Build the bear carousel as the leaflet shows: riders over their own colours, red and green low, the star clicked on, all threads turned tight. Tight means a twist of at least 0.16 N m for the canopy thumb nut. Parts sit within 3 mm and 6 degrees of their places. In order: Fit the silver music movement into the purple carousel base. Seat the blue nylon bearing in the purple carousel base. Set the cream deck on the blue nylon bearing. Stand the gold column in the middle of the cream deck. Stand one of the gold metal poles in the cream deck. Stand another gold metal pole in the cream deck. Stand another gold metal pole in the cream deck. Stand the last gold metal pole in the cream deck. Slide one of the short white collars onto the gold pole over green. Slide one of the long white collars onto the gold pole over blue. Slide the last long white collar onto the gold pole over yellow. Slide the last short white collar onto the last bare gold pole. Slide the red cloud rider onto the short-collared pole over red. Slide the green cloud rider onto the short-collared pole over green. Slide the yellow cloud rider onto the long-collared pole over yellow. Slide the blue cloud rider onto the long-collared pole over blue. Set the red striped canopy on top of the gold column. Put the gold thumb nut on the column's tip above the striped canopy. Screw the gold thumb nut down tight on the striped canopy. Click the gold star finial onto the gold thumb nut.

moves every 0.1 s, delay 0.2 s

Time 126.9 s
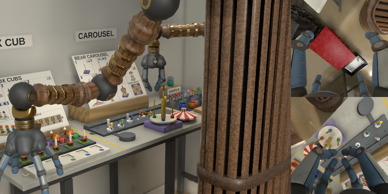C515 R509621755500600499424500565026t500478679i523500679m500523678r477500679e614543765 L408649544500600500575500566196t500610679i610500679m500390679r390500679e460593632

R496511547500490500500
R501518547501490500500e492498501
R506522547502491500500e495500500
R509524545502490501500e496504499
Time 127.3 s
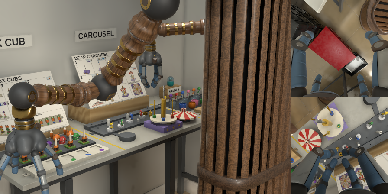C515 R506623774501600498416502554026t500478679i523500679m500523678r477500679e610540766 L407649544500600500575500566196t500610679i610500679m500390679r390500679e460593632

R513527542501490501500e497507498
R517528541501490501500
R520529539502490501500
R523529536502490500500
